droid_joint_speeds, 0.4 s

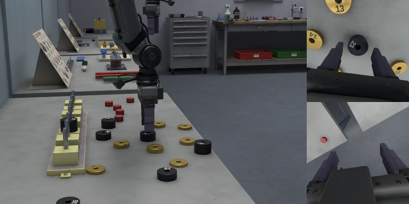R joints -24 117 -13 109 -46 12 117, 348 -535 272, 0 0 -100, 0 -100 0, 94. L joints 60 52 -122 119 -43 -41 -16, 209 245 49, 0 0 -100, 34 -94 0, 62. Torso joints 627. Base. Camera -71 1508 415, 20 -95 -22, -98 -20 -1

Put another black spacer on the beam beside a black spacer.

[0.00, 0.00, 0.00, 0.00, 0.00, 0.00, 0.00, 0.00, -0.13, -0.10, -0.01, -0.23, 0.20, 0.04, -0.16, 0.76, 0.000, 0.000, 0.000, 0.000]
